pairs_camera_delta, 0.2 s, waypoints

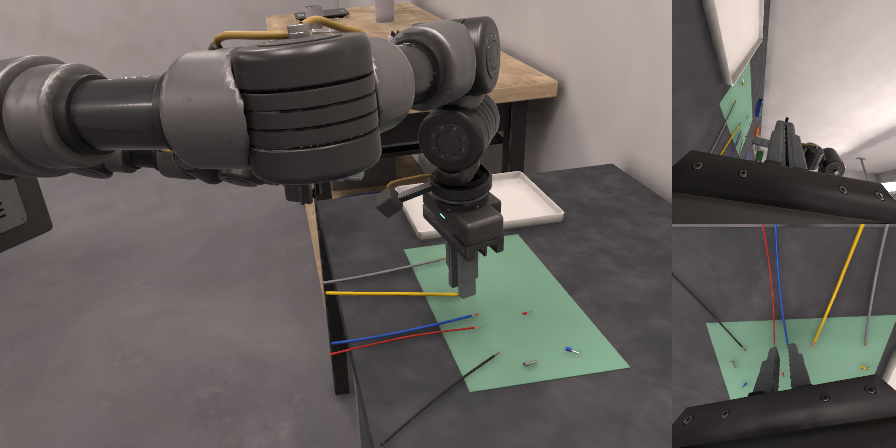R 158 73 759, 12 84 52, -33 -46 82, 14. L 30 -83 958, 92 11 -38, -8 -88 -46, 1. Camera 494, -8 -88 -46

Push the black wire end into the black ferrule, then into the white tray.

R: position x=+7 y=+38 z=-35 rotation rx=-2.4 ry=-11.5 rz=-9.7 | L: position x=+0 y=+0 z=+0 rotation rx=+0.0 ry=+0.0 rz=-0.1 grip=-1
